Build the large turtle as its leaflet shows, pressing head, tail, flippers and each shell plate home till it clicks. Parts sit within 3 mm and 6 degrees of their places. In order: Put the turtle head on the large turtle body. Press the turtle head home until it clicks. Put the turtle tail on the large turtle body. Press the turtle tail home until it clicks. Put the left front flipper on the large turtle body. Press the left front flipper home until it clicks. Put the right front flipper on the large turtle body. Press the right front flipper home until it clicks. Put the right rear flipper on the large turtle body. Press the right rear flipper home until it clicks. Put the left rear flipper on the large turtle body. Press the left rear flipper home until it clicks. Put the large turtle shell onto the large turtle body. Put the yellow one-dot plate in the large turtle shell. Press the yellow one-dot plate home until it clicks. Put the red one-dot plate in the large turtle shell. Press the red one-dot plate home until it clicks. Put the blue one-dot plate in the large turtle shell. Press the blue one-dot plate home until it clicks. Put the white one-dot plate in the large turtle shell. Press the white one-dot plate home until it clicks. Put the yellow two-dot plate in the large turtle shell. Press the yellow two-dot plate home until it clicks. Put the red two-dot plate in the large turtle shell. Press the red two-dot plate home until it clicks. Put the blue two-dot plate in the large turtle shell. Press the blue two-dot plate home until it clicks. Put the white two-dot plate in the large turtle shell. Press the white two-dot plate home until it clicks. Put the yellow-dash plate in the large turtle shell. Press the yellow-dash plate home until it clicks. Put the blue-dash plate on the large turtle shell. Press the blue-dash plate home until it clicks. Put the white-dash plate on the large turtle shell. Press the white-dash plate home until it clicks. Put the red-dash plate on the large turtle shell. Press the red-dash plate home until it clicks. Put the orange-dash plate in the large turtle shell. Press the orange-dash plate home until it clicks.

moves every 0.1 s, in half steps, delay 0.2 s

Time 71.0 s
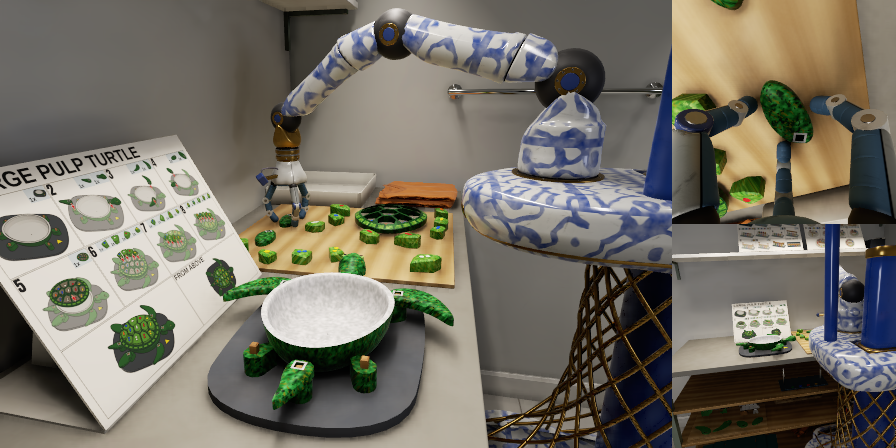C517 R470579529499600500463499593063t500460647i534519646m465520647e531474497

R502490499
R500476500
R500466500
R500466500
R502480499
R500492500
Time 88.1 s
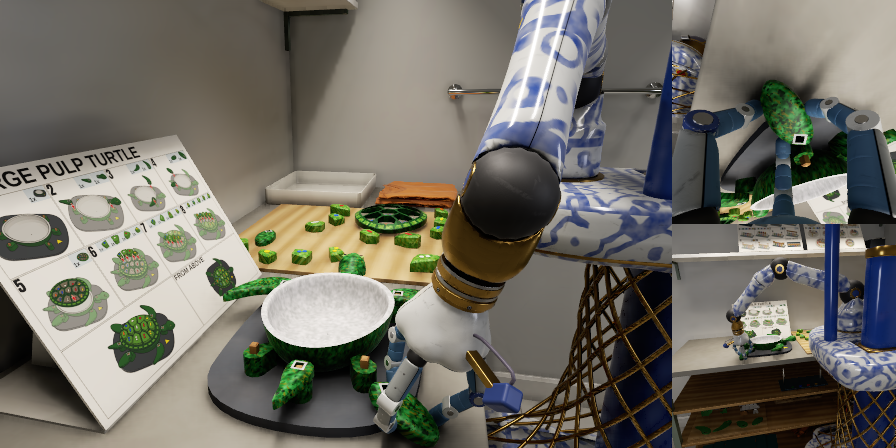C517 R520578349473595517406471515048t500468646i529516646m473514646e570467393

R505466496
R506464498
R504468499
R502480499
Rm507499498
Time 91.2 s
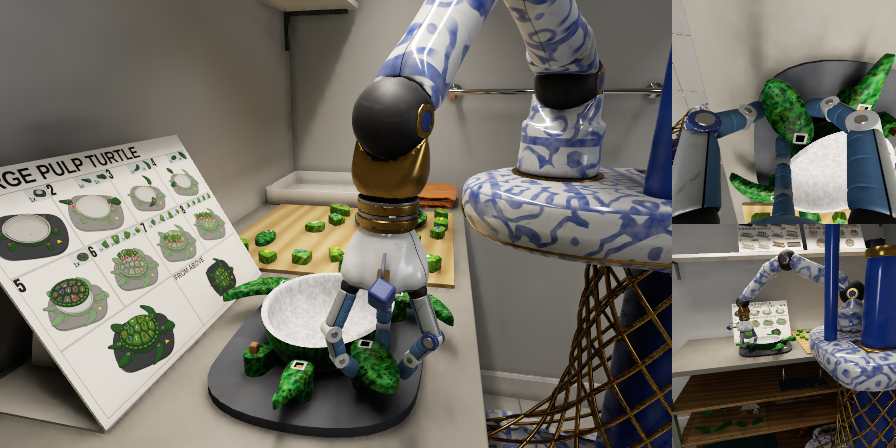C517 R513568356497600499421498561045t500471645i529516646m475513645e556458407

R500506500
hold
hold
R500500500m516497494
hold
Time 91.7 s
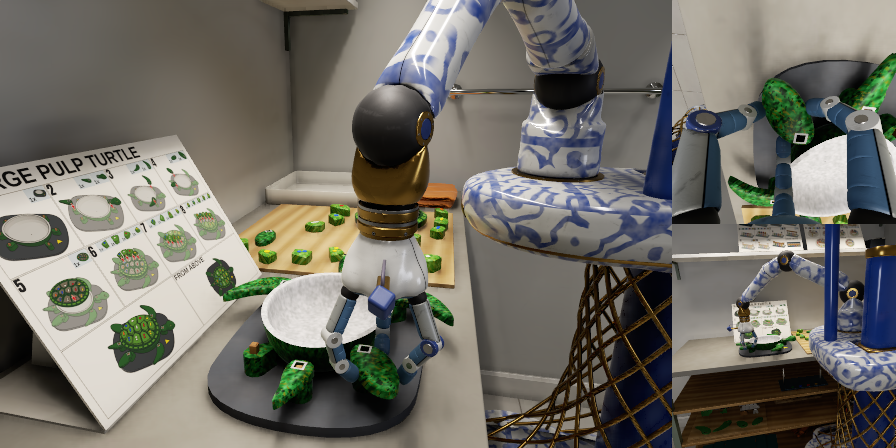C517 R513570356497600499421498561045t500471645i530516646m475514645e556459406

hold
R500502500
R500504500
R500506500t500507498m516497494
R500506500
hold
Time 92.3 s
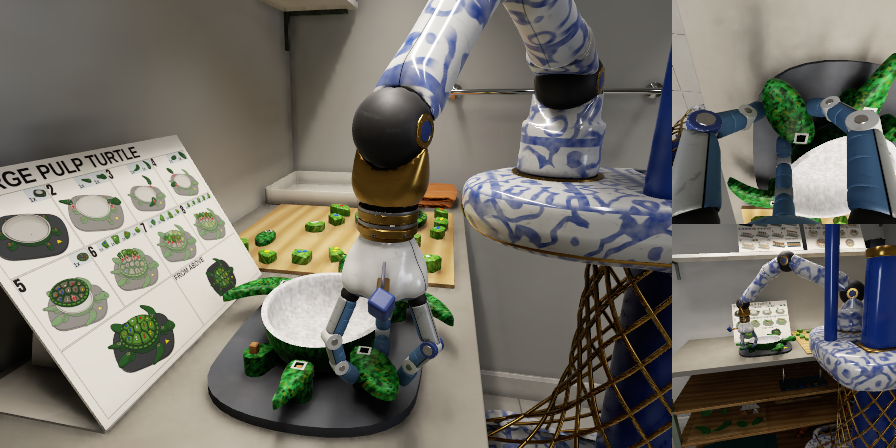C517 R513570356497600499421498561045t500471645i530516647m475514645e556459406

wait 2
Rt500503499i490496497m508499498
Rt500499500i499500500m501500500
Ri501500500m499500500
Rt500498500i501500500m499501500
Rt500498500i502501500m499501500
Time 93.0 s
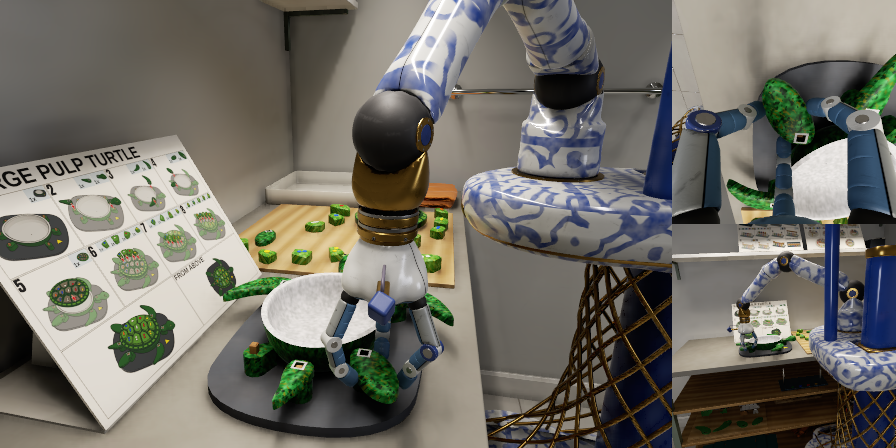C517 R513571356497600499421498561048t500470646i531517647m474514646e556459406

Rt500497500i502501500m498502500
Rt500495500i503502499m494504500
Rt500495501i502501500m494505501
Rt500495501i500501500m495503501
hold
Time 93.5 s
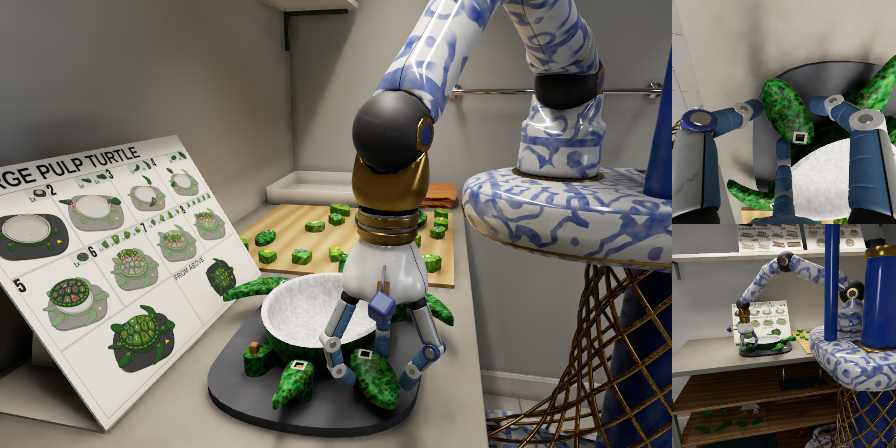C517 R513571356497600499421498561057t500465646i534519646m469518646e556459406

R500494500
R500486500
R500478500
R500472500
R500476500
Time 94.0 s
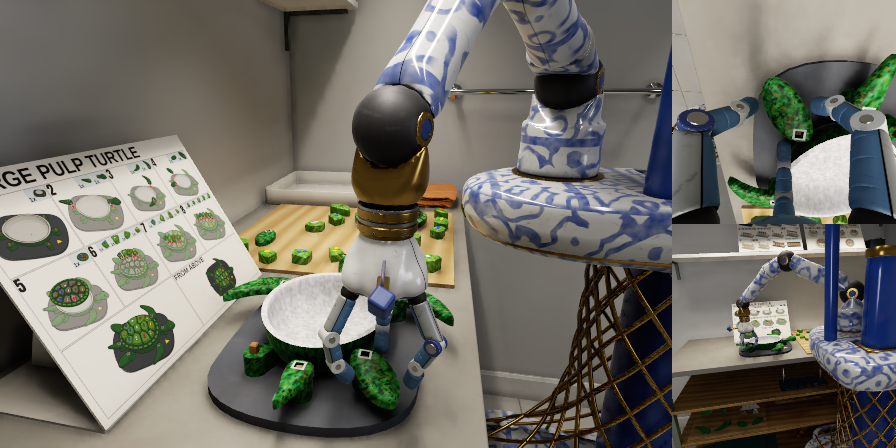C517 R513569356497600499421498561061t500462647i533519647m467519647e556459406

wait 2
R500500500
hold
R501498502500502500500t500505500i496497500m505498500
R499498503
R497500503500502500500t500505500i495497500m505497500
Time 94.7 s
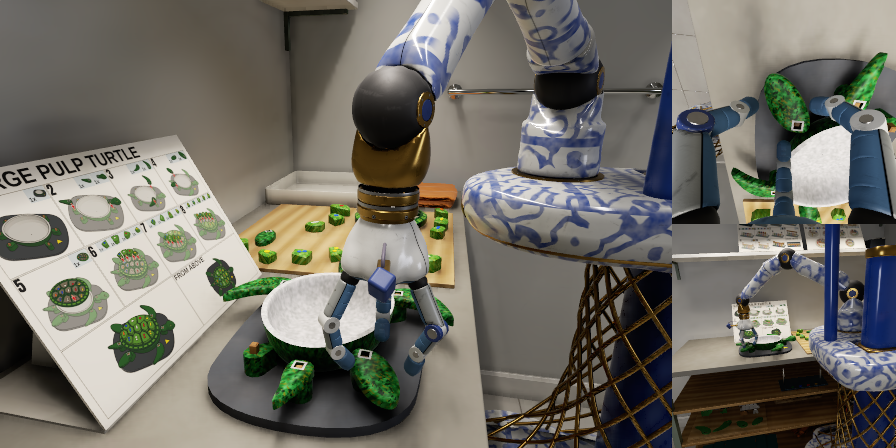C517 R513565356497600499421498561061t500462647i533519647m467519647e557456407

R496500506500504500500t500505500i495498500m504497500
R496500506t500505500i495498500m504497500
R496498508499506498500t500505500i495498500m504497500
R496498508501506497500t500505500i496497500m505497500
R494498508501506497500t500505500i496497500m505498500
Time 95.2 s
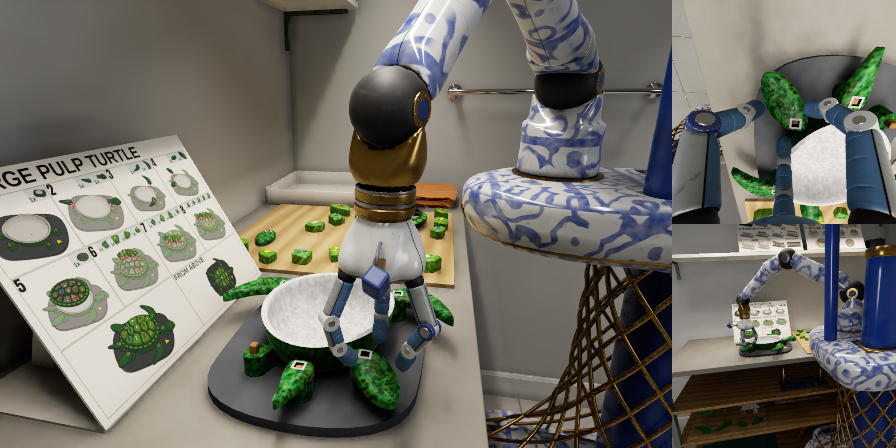C517 R512565357497600499422498563044t500470647i526515647m474515647e556456408

R496500506500506500500t500505500i496497500m505498500
R496500508500508500500t500505500i495497500m505498500
R496498508500506500500t500505500i495497500m504497500
R494498508499506498500t500505500i495497500m504497500
R496500506499506498500t500505500i495497500m505497500
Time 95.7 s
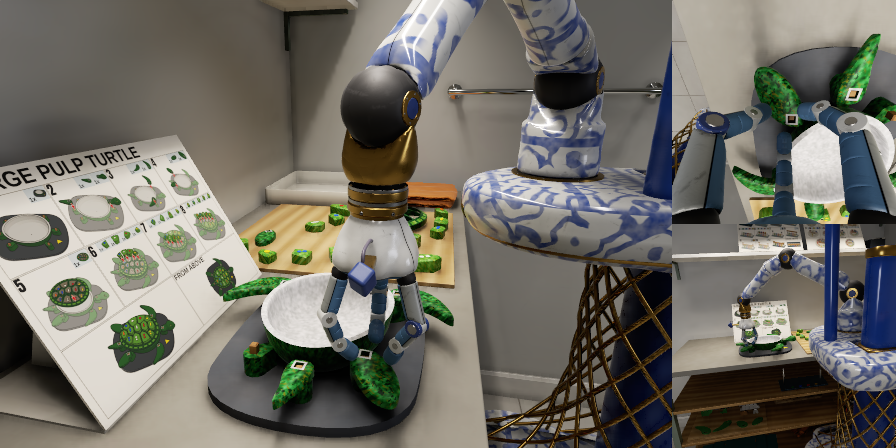C517 R511565358499600500427499568030t500478647i520512647m480512647e556456408

R496500506t500505500i495497500m505497500
R496500506502504499500t500505500i495497500m505497500
R497498505t500505500i495497500m505497500
R497498503500504500500t500505500i495497500m505497500
R497498503t500505500i495497500m505497500
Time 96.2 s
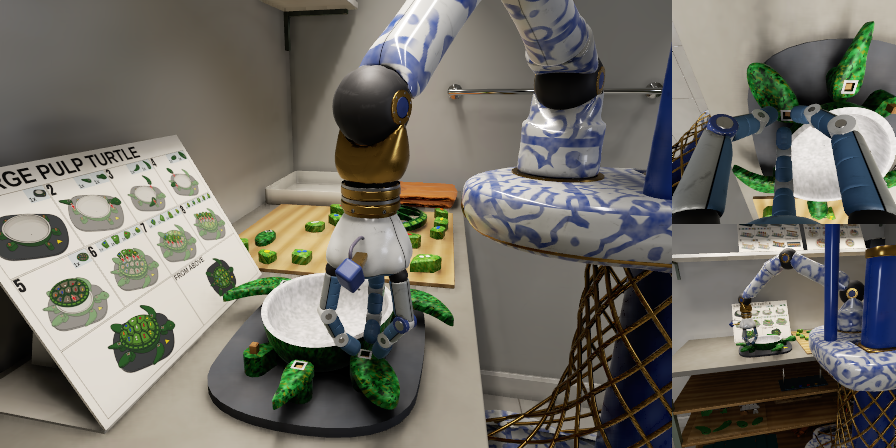C517 R509565360500600500430500571014t500485647i513508647m486508647e555456409

R499502503t500505500i495497500m505497500
R501508502t500505500i495497500m505497500
R501514502t500505500i495497499m505497499
R501520502t500503498i494497497m505497497
R500524500t500505497i493496496m507496496
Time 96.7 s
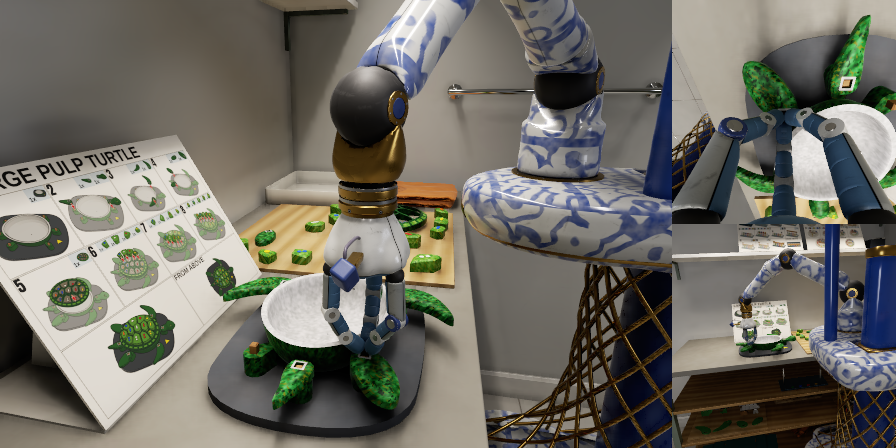C517 R509566360500600500431500572001t500492647i507504648m493504648e555457409

R500530500t500509495i488493493m512493493
R502530499t500519489i476487483m524486483
R502530499t500527482i467481471m534481470
R502518499t500527481i467481470
R501498497t500526482
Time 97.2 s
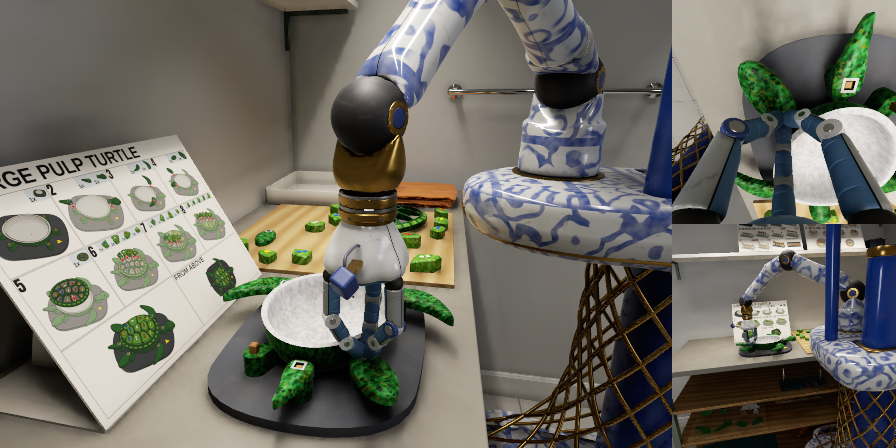C517 R509568361499600500431500572000t500494646i505503646m493504647e554458408

R501482497
R499472498
R500474500i468481470
R500488500
hold
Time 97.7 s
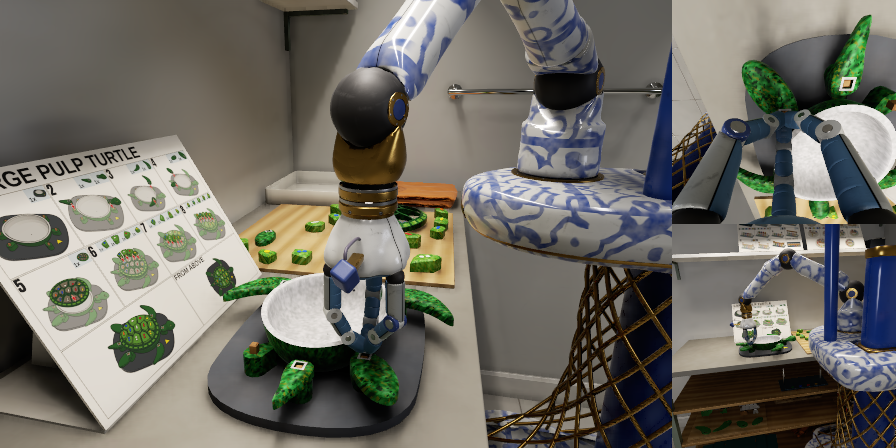C517 R509564361500600500431500572000t500495646i504503646m494503646e555455409

hold
R498480507t500521485i473483475m528484475
R495464518500498500500t500499495i494496491m507496491
R489464545499488498500t500479500i520512500m481512500
R484476573499474498500t500467501i528517501m472517501
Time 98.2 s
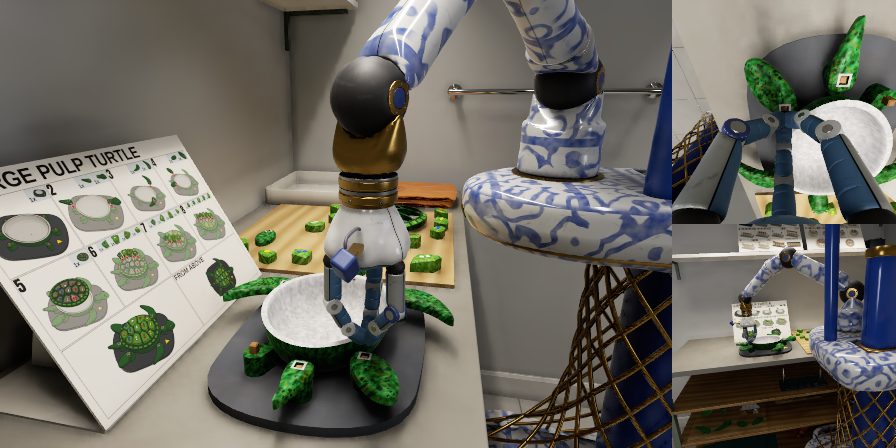C517 R509561361499600500430500572000t500494646i505503646m494503646e556452411

R477490598500460500500i528518503m472517503
R472500610500448500500t500482501
R471506617502440499500i508504500m492504500
R469508619501434497500
R469506617499430498500
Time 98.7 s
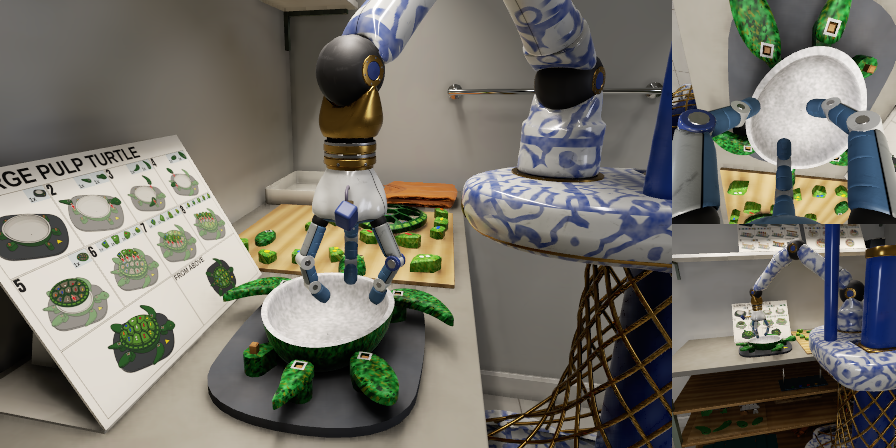C517 R503557383499600499411500546061t500461646i533520647m467519647e551443427

R465506619499426498500m501500500e468492588
R464506615500424500500t500501500m501500500e469498588
R462508611500422500500
R464506608500422500500
R461506607502422499500
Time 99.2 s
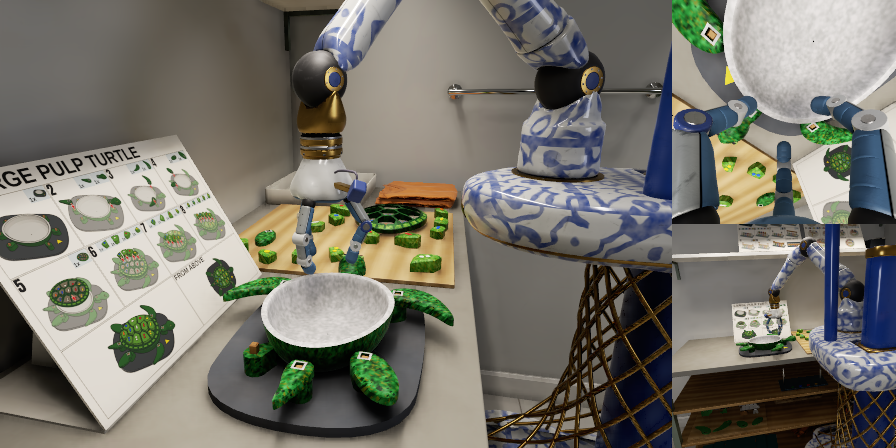C517 R494559414500600499402500483063t500460646i534520647m466520647e543442449

R459506608502422499500
R458506604500424500500
R459508608500422500500
R457506607500422500500
R455506607500424500500
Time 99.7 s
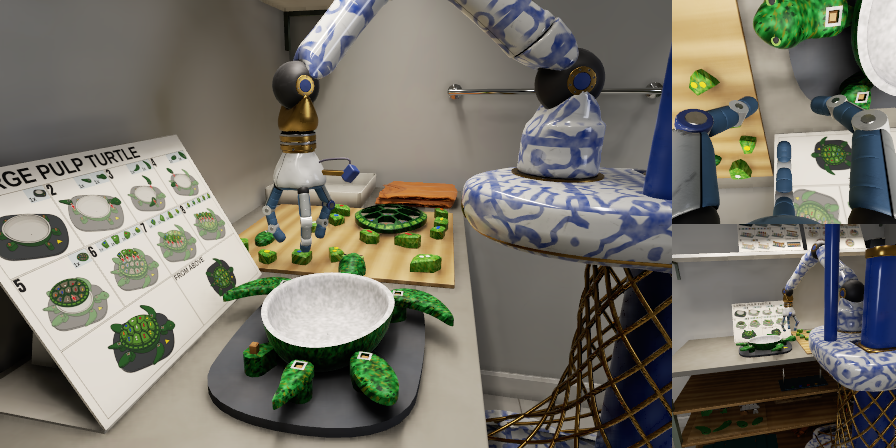C517 R483561442500600500436500423063t500461646i534520647m466520647e538446470

R453508610500424500500
R450508611500426500500
R447506610500430500500
R447506610500434500500
R448508607501440502500
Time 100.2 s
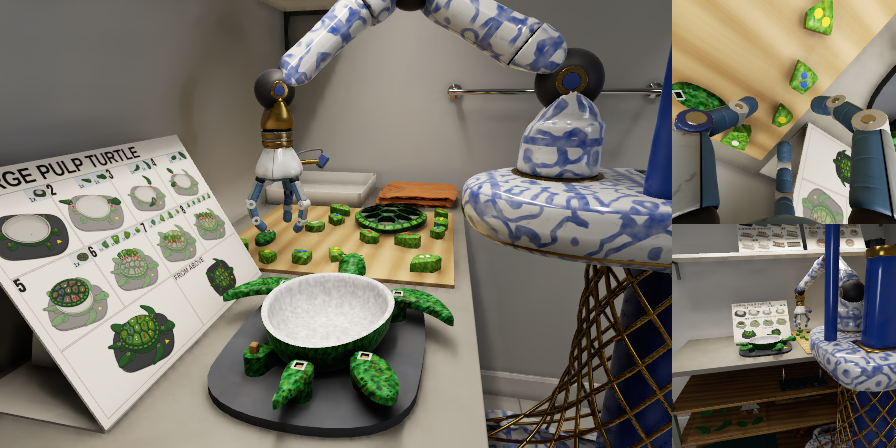C517 R470563470500600500498500400063t500461646i534520647m466520647e535457489

R456516592501450502500
R463526575501462502500
R477538545501476502500
R488542521500488500500
R496528506
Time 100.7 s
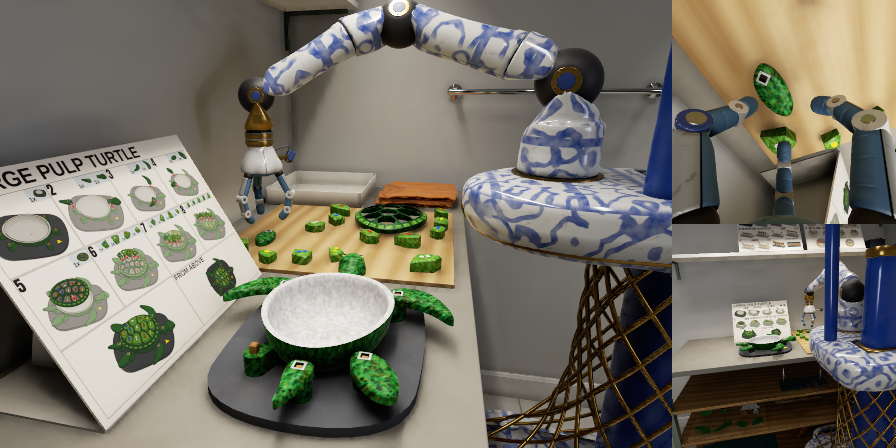C517 R458567494500600500542500409063t500461646i534520647m466520647e532473498

hold
hold
hold
R499514496501508502500m501499500
R499528496501514502500t500503500i495497499m505497499
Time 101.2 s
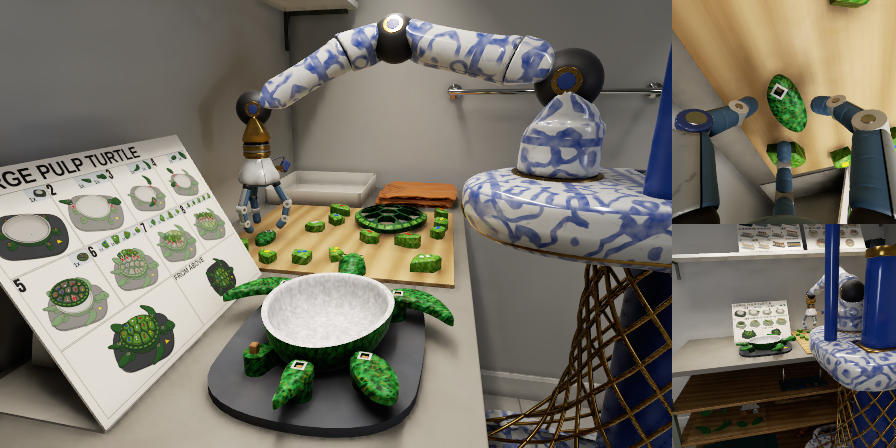C517 R457572496500600500545500411063t500461646i534520647m466520647e531476498

R499536496500512500500t500501500i499499500m501499500
R499532498
R502520499
R500506500
Rm499501500
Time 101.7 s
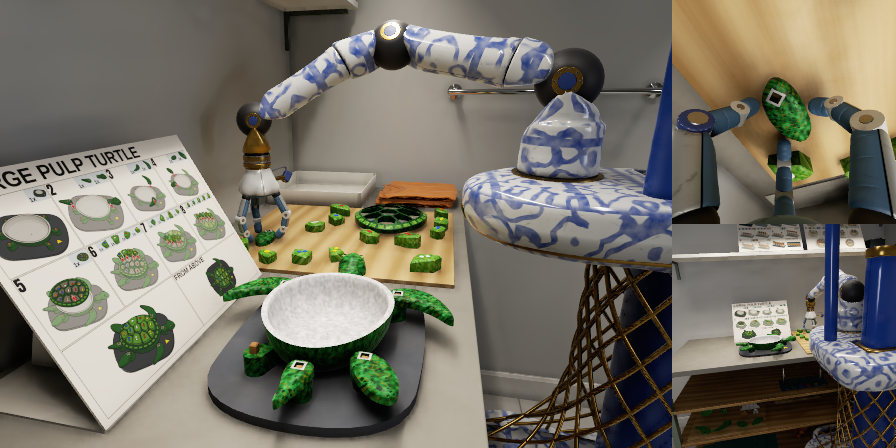C517 R457579495500600500538500408059t500462646i533519646m468519647e530480497

R500502500m499501500
Rt500502500i498499500m502499500
Rt500508500i493496500m507496500
R500500500t500501500i498499500m501499500
Rt500504499i494496499m506496499
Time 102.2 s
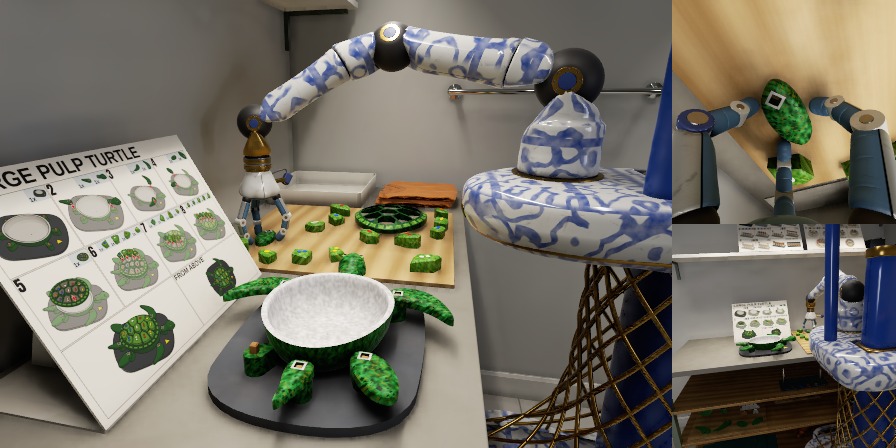C517 R457579495500600500538500408056t500464646i532518647m469518646e530480497

Rt500505499i493496498m507496498
hold
R500496500i493496498
R500474500
R500450500
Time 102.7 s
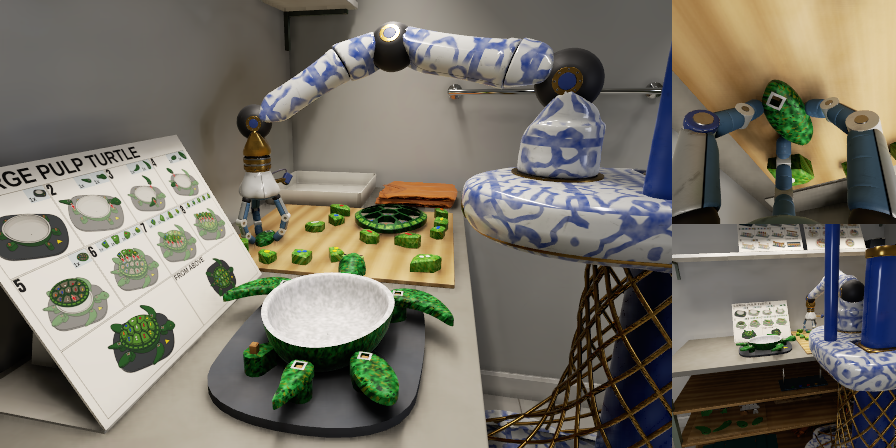C517 R457579495500600500538500408048t500468646i529517646m473515646e530480497

R501430497500504500500m505498499
R504424492500506500500
R508432480500508500500
R516450463500508500500
R523466442500510500500
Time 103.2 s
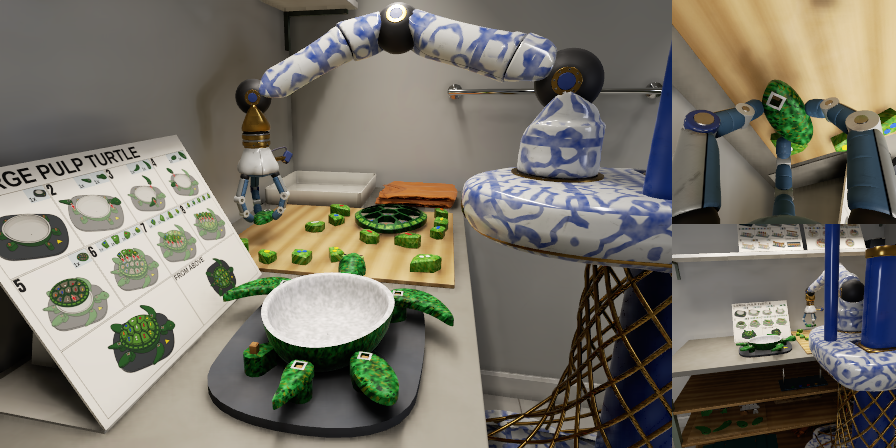C517 R458563493499600500535500406048t500468646i529517646m473515646e533469497

R532478424499512498500e513456481
R539490407499514498500
R542498396500516500500
R543500385500520500500
R540500382497520499500
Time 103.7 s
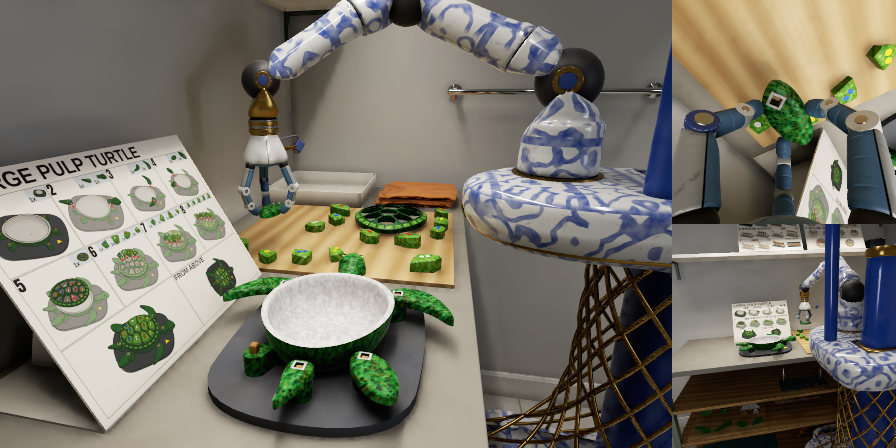C517 R465558476499600500525500403048t500468646i529517646m473515646e536459492

R535500381497520499500i493495498m505499499
R531502383498522501500
R526502380500522500500
R522502379497522499500
R516500379497520499500
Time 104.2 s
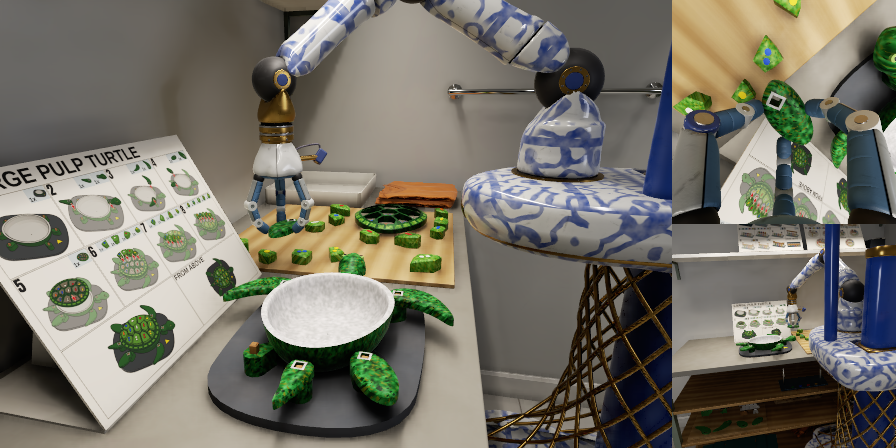C517 R476558442499600500505500400048t500468646i529516646m473515646e536450474

R512500381498520501500
R507502378500520500500
R500502378500520500500
R492500378498520501500
R488502380498518501500
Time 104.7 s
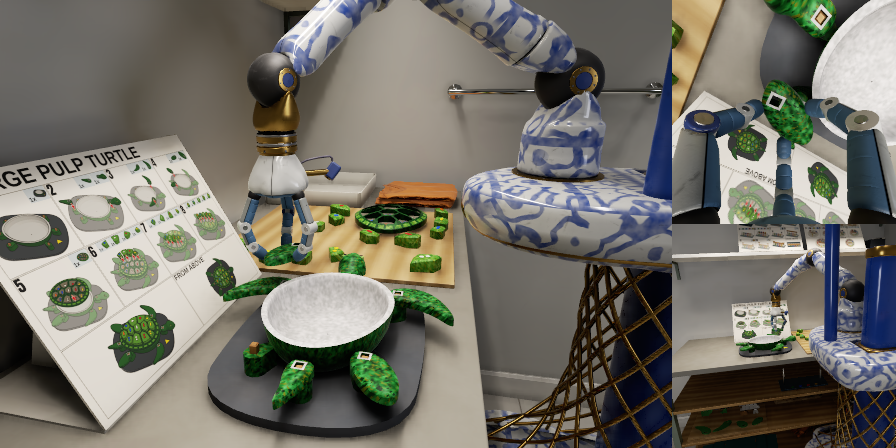C517 R479559410500600500486500401048t500468646i529516646m473515646e533454454

R485502381498514501500
R482502392498512501500
R483500415499510503500
R489500440499506503500
R494500468
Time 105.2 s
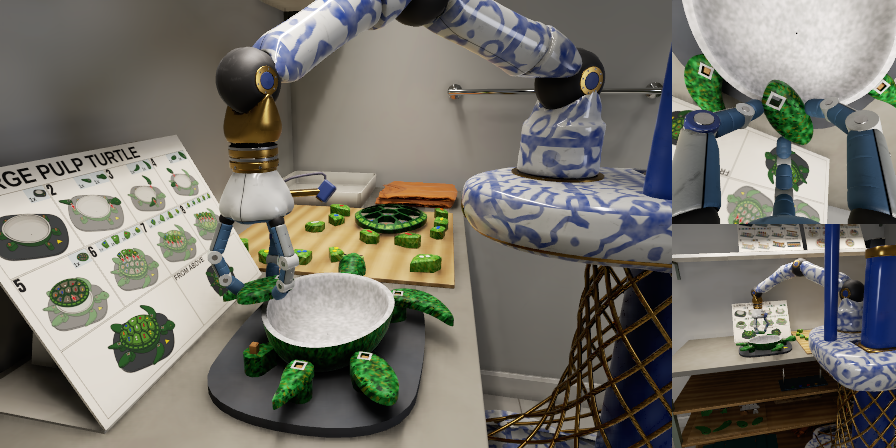C517 R475559382500600499473499404048t500468646i529516646m473515646e532468434

hold
R500500500
hold
B500501500
B500507500
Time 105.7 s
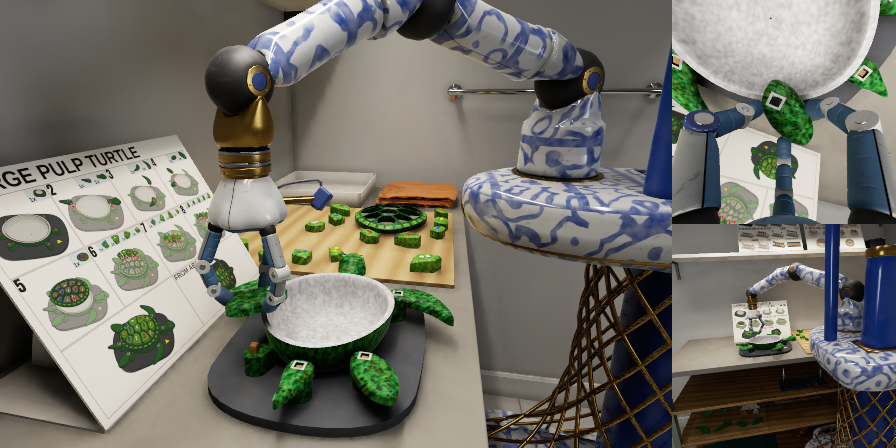C517 R475559377499600498472498404048t500468646i529516646m473515646e532470431

B500517500
B500528500
B501535500
B501536500
B500531500
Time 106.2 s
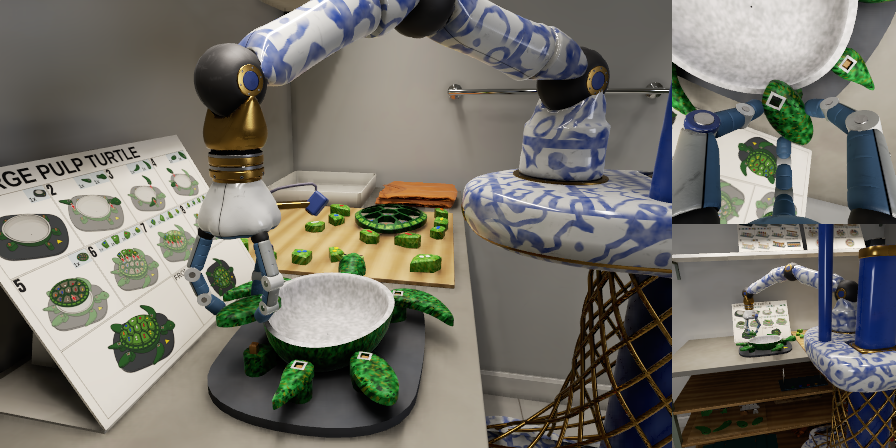C517 R473559370499600498472498404048t500468646i529516646m473515646e531470425

R501498502500502500500 B500522500
B500511500
R499498504500500500500
hold
hold
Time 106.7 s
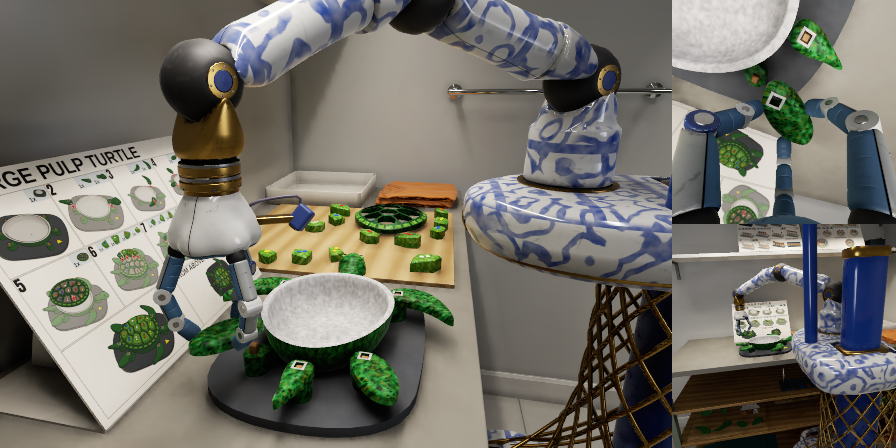C517 R470559358499600498472498404048t500468646i529516646m473515646e527470411

hold
R498508501
R499516503
R498524501
R498524501
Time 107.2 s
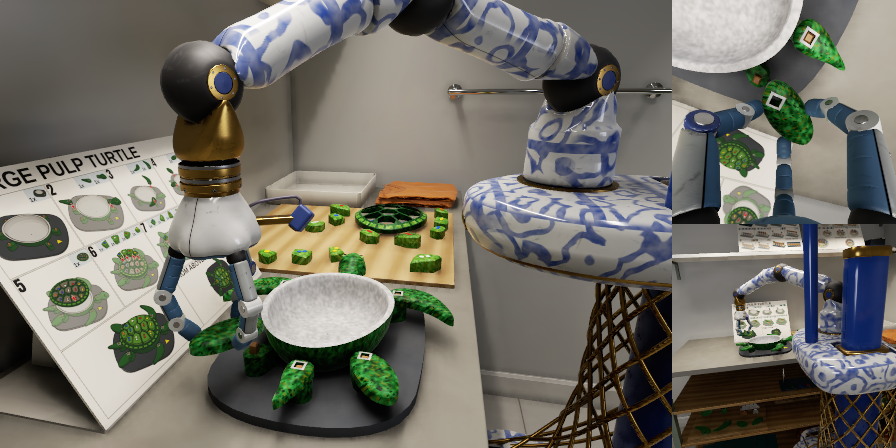C517 R470561359499600498472498404048t500468646i529516646m473515646e527471411

R500516500
hold
hold
Ri493496498m505500499
R499500504t500506498i490494497m507499498
R501504515498502501500t500510496i486492495m513496496
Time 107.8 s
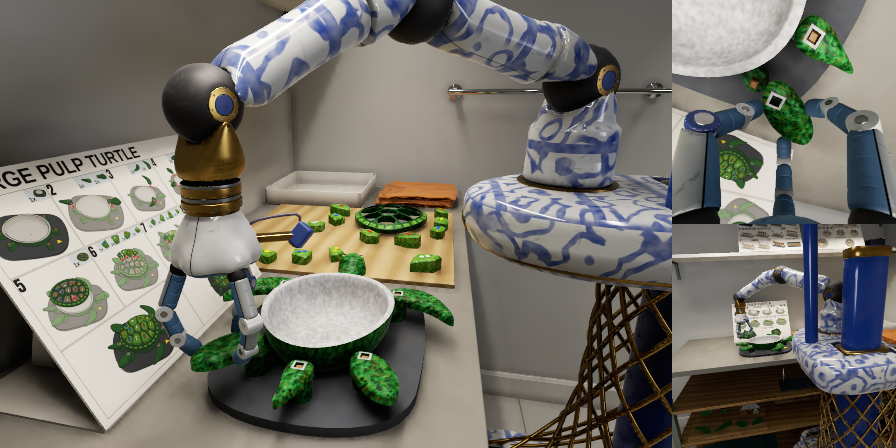C517 R469564359499600498472498404048t500468646i529516646m473515646e526473411

R502506527499504503500t500512496i483490494m515494495
R502508533499504503500
R501506529499504503500
R502508518
R501506508i482489493
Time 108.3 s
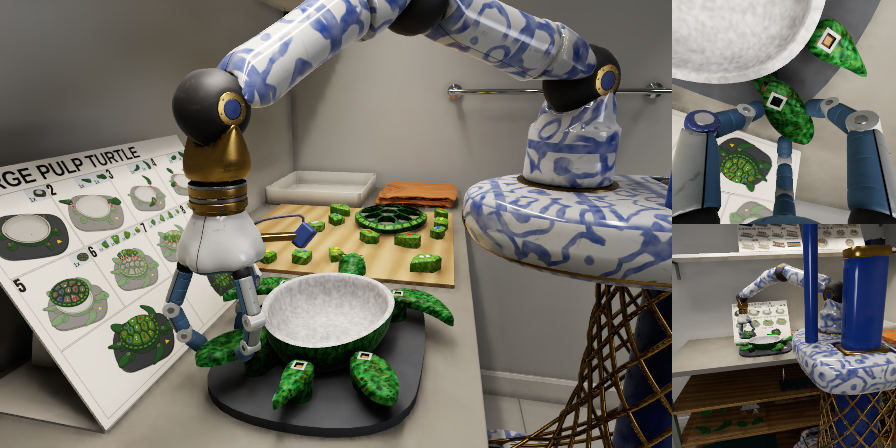C517 R470566364498600498470497405046t500470646i529517646m475515646e526469415

R500506500
R499506498
R500506500
R500506500
hold
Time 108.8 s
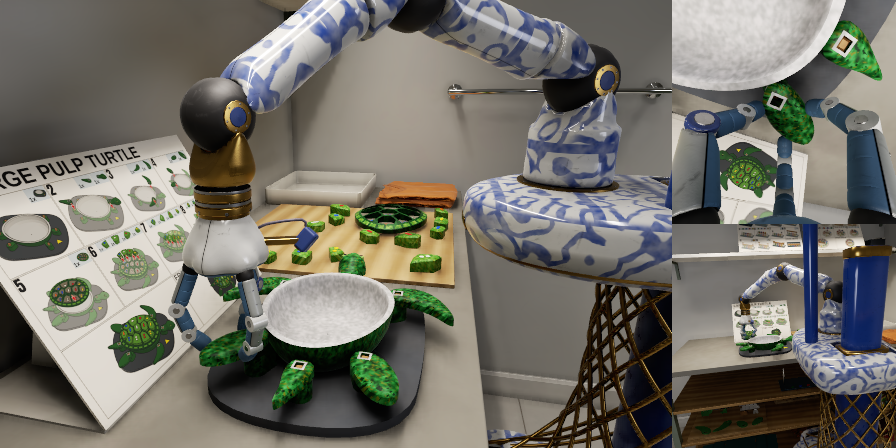C517 R470568365497600497469497405046t500470646i529517646m475515646e526470416

hold
R500500500
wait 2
R500504500i482490493
R500506500
R500510500
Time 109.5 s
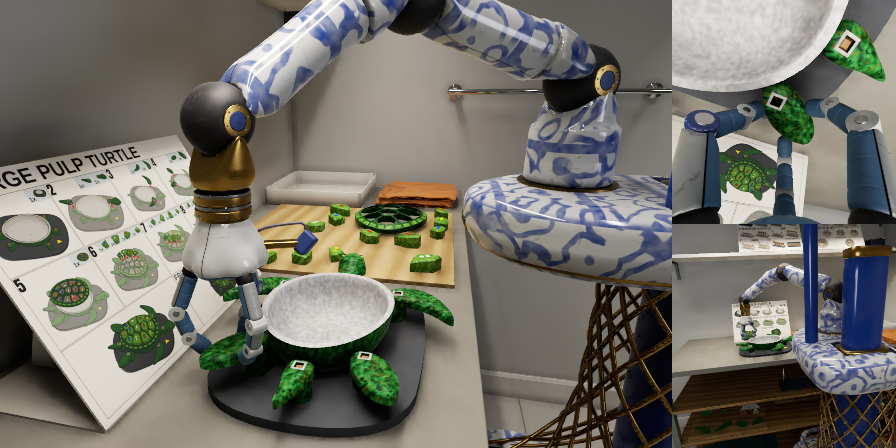C517 R469568365497600497469497405046t500470646i529516646m475515646e526470416

R500512500t501510497i483491494m513494495
hold
hold
Ri482490493m513496495
hold
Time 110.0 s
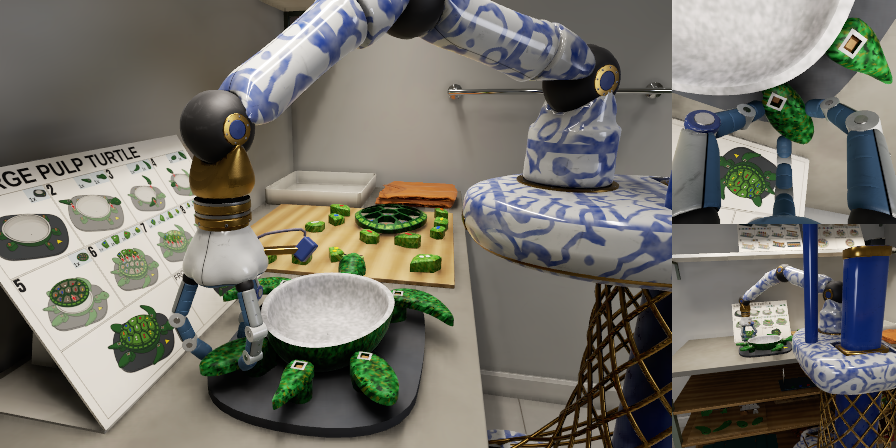C517 R469570365497600497469497405046t500469646i528517646m475515646e525471415

Rt501508498i486492496m510497497
Rt500503499i495497499m503499499
Rt500499500i500501500m499500500
Rt500499500i501501500m499501500
Rt500498500i501501500m498501500
Rt500498500i502501500
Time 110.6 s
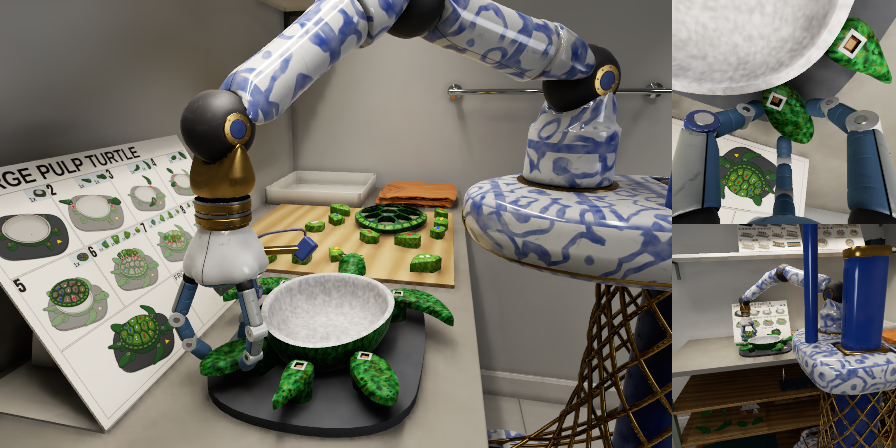C517 R469570365497600497469497405049t500468646i530517647m474515646e525471415

Rt500496500i503502500m497502500
Ri502501500
Rm497502500
Rt500499500m497502500
R500498500t500499501m497502501
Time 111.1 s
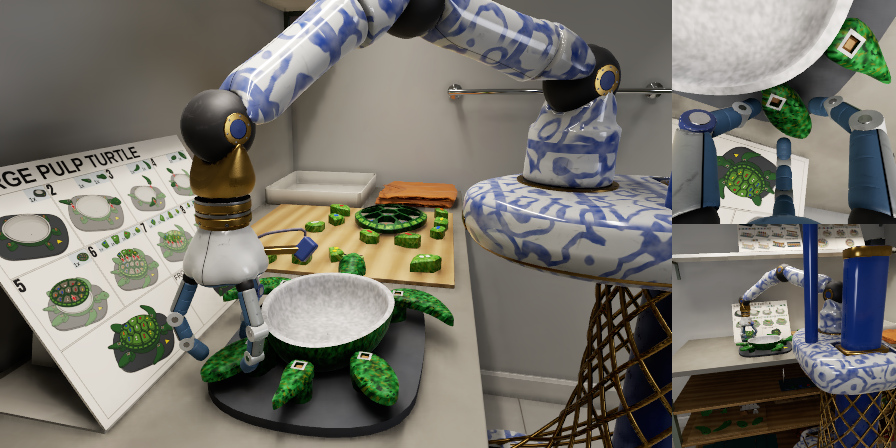C517 R469570365497600497469497405057t500463646i533519647m470517646e525471415

R500490500
R500482500
R500474500t500499500i501500500
R500474500m499500500
R500482500
hold
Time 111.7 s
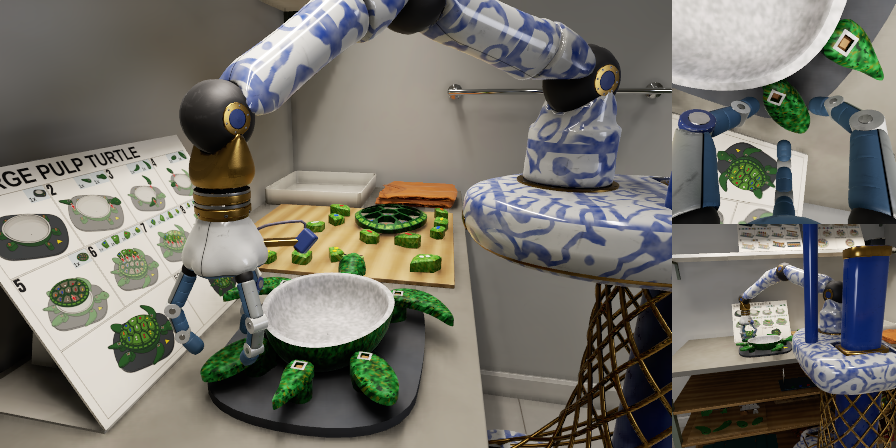C517 R469566365497600497469496405060t500462647i533519647m467519647e526468416

hold
hold
R503498501500498500500t500505500i495498500m505498500
R505498503
R506500504500498500500t500505500i495498500m505498500
R506500504502496499500t500505500i495497500m505497500
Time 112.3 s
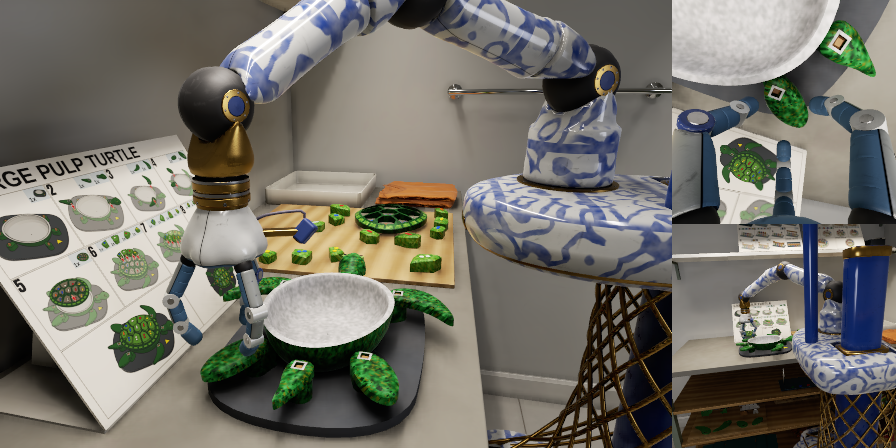C517 R470565365497600497470496405057t500464647i532518647m468518647e526467416

R508500504t500505500i496497500m505497500
R508498504501496497500t500505500i496497500
R508498504501494497500t500505500i496497500m505497500
R508500504502492499500t500505500i495497500m505497500
R508500504502494499500t500505500i495498500
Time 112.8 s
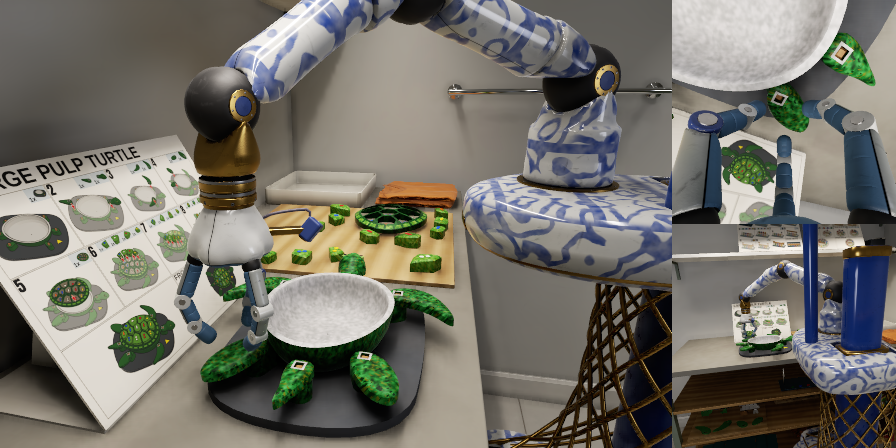C517 R471565366498600498473498404042t500471647i525514647m475515647e527467417

R508500506501494497500t500505500i495498500m505497500
R508500506499494498500t500505500i495497500m505497500
R508498504500494500500t500505500i495497500m505497500
R508498504502496499500t500505500i495497500m505497500
R507500502501496497500t500505500i495497500m505497500
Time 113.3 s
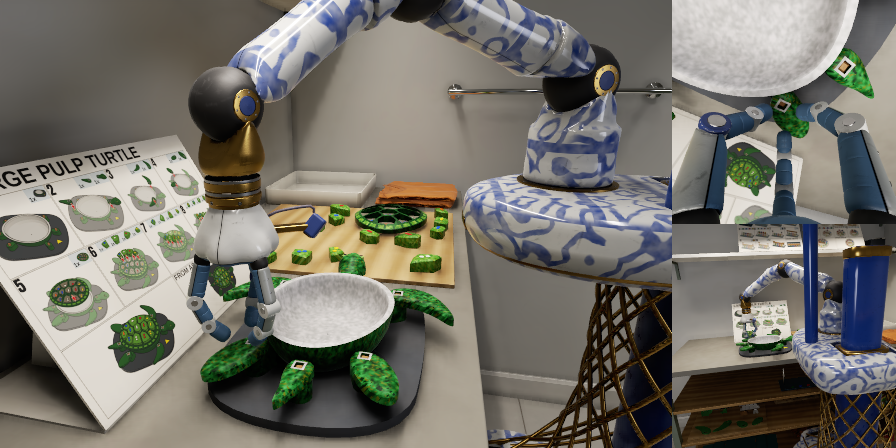C517 R473565367499600499479499402026t500479647i518511647m482511647e527465418

R505500503t500505500i495497500m505497500
R506500504500498500500t500505500i495497500m505497500
R505498503500498500500t500505500i495497500m505497500
R504500501t500505500i495497500m505497500
R503506501500498500500t500505500i495497500m505497500
